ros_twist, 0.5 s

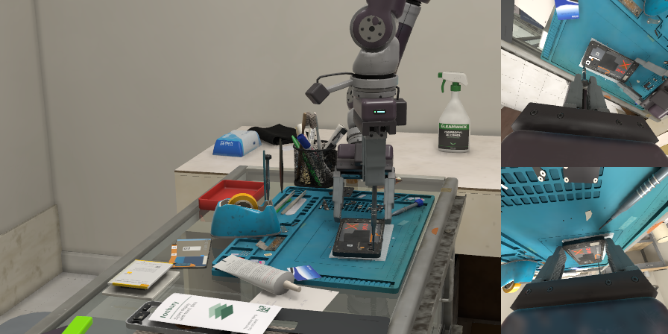R 402 74 25, -8 59 -80, -99 -14 0, 74. L 357 213 137, 0 0 -100, 35 -94 0, 14. Base. Camera 121 1414 486, 33 -91 -26, -94 -33 -3

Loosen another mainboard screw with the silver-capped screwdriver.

right_twist: {linear: {x: 0.000, y: 0.000, z: 0.000}, angular: {x: 0.00, y: 0.00, z: 0.00}}
right_gripper: {position: 0.068}
left_twist: {linear: {x: 0.000, y: 0.002, z: 0.000}, angular: {x: 0.00, y: 0.00, z: 2.00}}
left_gripper: {position: 0.000}
cmd_vel: {linear: {x: 0.000, y: 0.000}, angular: {z: 0.000}}
